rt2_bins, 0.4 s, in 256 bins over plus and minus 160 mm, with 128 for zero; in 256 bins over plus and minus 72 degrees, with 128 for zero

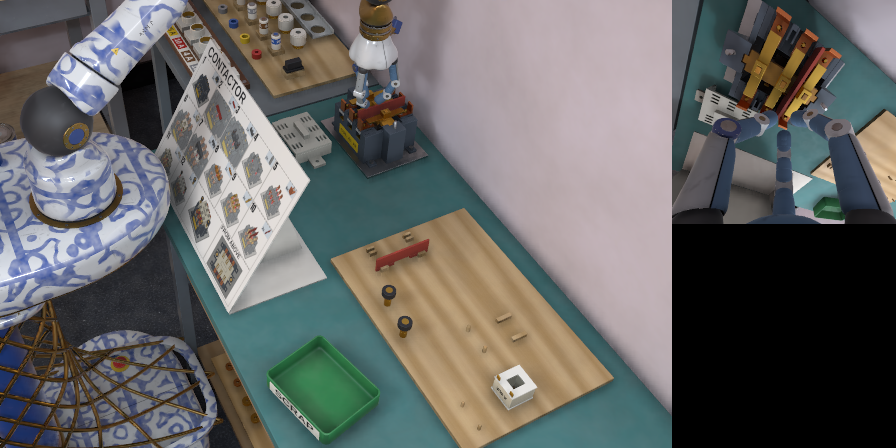R 652 -1 994, 1 -1 -100, 4 -100 1, 18, tips 0 -17 147, 15 9 147, -15 9 147. Base. Camera -54 -1100 2006, 35 59 -73, 88 -47 4

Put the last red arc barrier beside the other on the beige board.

0 128 128 105 128 128 128 222 128 128 128 128 128 128 128 128 128 128 128 128
